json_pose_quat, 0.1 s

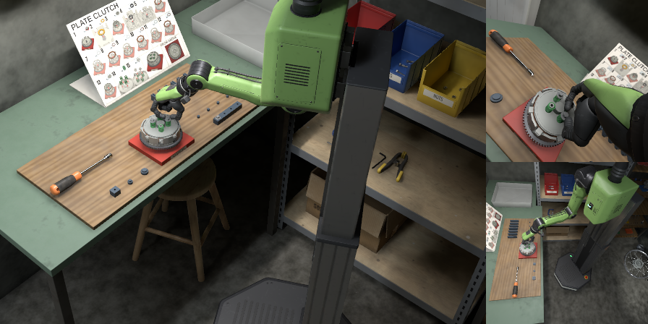R 458 -234 963, 0 0 -100, 97 -23 0, 3, tips 13 33 106, 23 59 108, 7 44 70, -10 42 61. Base. Camera -66 1304 2317, 13 -71 -69, -98 -21 4
{"arm": {"position": [0.458, -0.234, 0.963], "rotation": [0.000, -0.785, -0.619, 0.000], "gripper": 0.003, "thumb": [0.013, 0.033, 0.106], "index": [0.023, 0.059, 0.108], "middle": [0.007, 0.044, 0.070], "ring": [-0.010, 0.042, 0.061]}, "base": [0.000, 0.000, 0.000]}

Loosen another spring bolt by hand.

{"arm": {"rotation": [-0.001, -0.786, -0.618, 0.001], "thumb": [0.020, 0.034, 0.106], "index": [0.018, 0.058, 0.108]}}
